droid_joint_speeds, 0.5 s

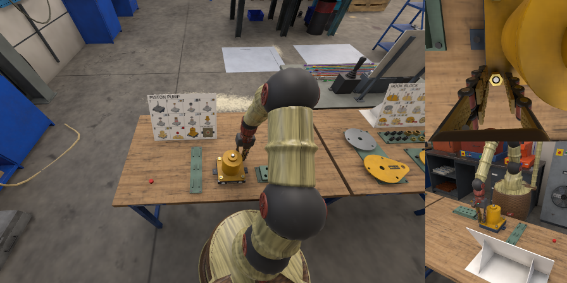R joints 27 11 39 99 5 34 168, 465 -203 906, -3 7 -100, 32 95 5, 25. Torso joints 252. Base. Camera 45 158 1737, 56 -25 -79, -40 -92 0

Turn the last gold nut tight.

[0.00, -0.03, 0.04, -0.02, 0.00, 0.00, -2.05, 0.81, 0.000, 0.000, 0.000, 0.000]
